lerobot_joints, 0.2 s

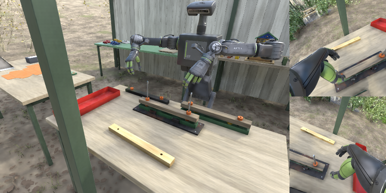R joints 92 68 -83 113 77 -63 57, 501 -249 1053, -1 31 -95, 100 -5 -2, 63, tips 15 8 125, 24 86 126, 6 86 126, -10 41 66, -21 39 59. L joints 103 52 -96 115 72 -60 74, 502 126 1053, -2 -31 -95, -100 4 1, 63, tips 15 -8 125, 24 -86 125, 6 -86 126, -10 -40 66, -21 -40 59. Torso joints 427. Base. Camera 1331 424 1399, -72 -52 -45, -59 81 0
{"right_j1.pos": 92.3, "right_j2.pos": 68.5, "right_j3.pos": -82.7, "right_j4.pos": 112.9, "right_j5.pos": 76.9, "right_j6.pos": -62.7, "right_j7.pos": 57.0, "right_grip.pos": 66, "right_thumb_x.pos": 14.7, "right_thumb_y.pos": 7.6, "right_thumb_z.pos": 124.5, "right_index_x.pos": 23.6, "right_index_y.pos": 85.7, "right_index_z.pos": 125.7, "right_middle_x.pos": 6.2, "right_middle_y.pos": 86.3, "right_middle_z.pos": 125.5, "right_ring_x.pos": -10.0, "right_ring_y.pos": 40.7, "right_ring_z.pos": 66.2, "right_little_x.pos": -21.0, "right_little_y.pos": 38.9, "right_little_z.pos": 59.4, "left_j1.pos": 102.5, "left_j2.pos": 52.0, "left_j3.pos": -95.6, "left_j4.pos": 114.9, "left_j5.pos": 71.5, "left_j6.pos": -59.7, "left_j7.pos": 73.5, "left_grip.pos": 66, "left_thumb_x.pos": 15.3, "left_thumb_y.pos": -7.7, "left_thumb_z.pos": 124.5, "left_index_x.pos": 23.7, "left_index_y.pos": -85.7, "left_index_z.pos": 125.5, "left_middle_x.pos": 6.3, "left_middle_y.pos": -86.1, "left_middle_z.pos": 125.7, "left_ring_x.pos": -9.8, "left_ring_y.pos": -40.4, "left_ring_z.pos": 66.0, "left_little_x.pos": -21.0, "left_little_y.pos": -39.6, "left_little_z.pos": 59.1, "t1.pos": 427.1, "forward.pos": 0.0, "left.pos": 0.0, "turn_left.pos": 0.0}

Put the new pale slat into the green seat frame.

{"right_j1.pos": 91.5, "right_j2.pos": 59.4, "right_j3.pos": -83.2, "right_j4.pos": 104.6, "right_j5.pos": 74.1, "right_j6.pos": -62.1, "right_j7.pos": 58.4, "right_grip.pos": 66, "right_thumb_x.pos": 14.5, "right_thumb_y.pos": 7.6, "right_thumb_z.pos": 124.5, "right_index_x.pos": 23.7, "right_index_y.pos": 85.7, "right_index_z.pos": 125.7, "right_middle_x.pos": 6.2, "right_middle_y.pos": 86.1, "right_middle_z.pos": 125.5, "right_ring_x.pos": -10.0, "right_ring_y.pos": 40.6, "right_ring_z.pos": 66.3, "right_little_x.pos": -20.7, "right_little_y.pos": 38.9, "right_little_z.pos": 59.5, "left_j1.pos": 101.3, "left_j2.pos": 51.1, "left_j3.pos": -96.2, "left_j4.pos": 104.4, "left_j5.pos": 75.5, "left_j6.pos": -55.8, "left_j7.pos": 63.2, "left_grip.pos": 66, "left_thumb_x.pos": 15.0, "left_thumb_y.pos": -6.8, "left_thumb_z.pos": 124.7, "left_index_x.pos": 23.0, "left_index_y.pos": -85.7, "left_index_z.pos": 125.6, "left_middle_x.pos": 6.6, "left_middle_y.pos": -86.2, "left_middle_z.pos": 125.7, "left_ring_x.pos": -9.9, "left_ring_y.pos": -40.2, "left_ring_z.pos": 65.4, "left_little_x.pos": -20.7, "left_little_y.pos": -39.6, "left_little_z.pos": 59.1, "t1.pos": 426.0, "forward.pos": -0.1, "left.pos": 0.0, "turn_left.pos": 0.0}
